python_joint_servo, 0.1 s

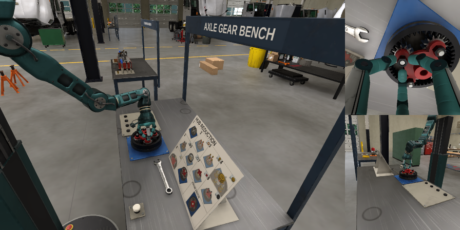R joints -31 33 54 -35 -105 -63, 493 178 98, 3 2 -100, -1 100 2, 26, tips 0 -22 152, 18 11 153, -19 11 152. Torso joints 842. Base. Camera 381 -666 708, 26 84 -49, 96 -28 2
arm.servo_j([-0.542, 0.570, 0.942, -0.607, -1.827, -1.091])
arm.gripper.move(0.026)
arm.move_thumb(0.000, -0.022, 0.152)
arm.move_index(0.018, 0.011, 0.153)
arm.move_middle(-0.019, 0.011, 0.152)
torso.move(0.842)
base.move(0.000, 0.000, 0.000)

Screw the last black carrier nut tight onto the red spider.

arm.servo_j([-0.563, 0.441, 1.163, -0.696, -1.604, -1.548])
arm.gripper.move(0.027)
